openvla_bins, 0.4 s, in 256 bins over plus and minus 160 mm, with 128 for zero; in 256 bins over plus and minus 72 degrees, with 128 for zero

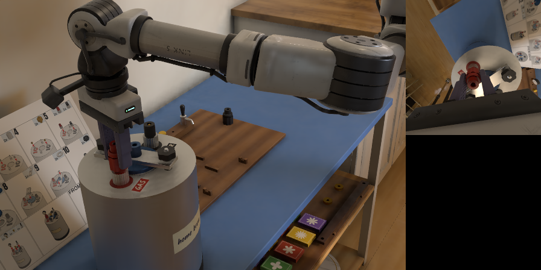R -140 34 871, 5 86 51, -68 -34 65, 30. Base. Camera 776, -5 -86 -51

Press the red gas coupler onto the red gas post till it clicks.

128 135 132 128 128 128 0 128 128 128
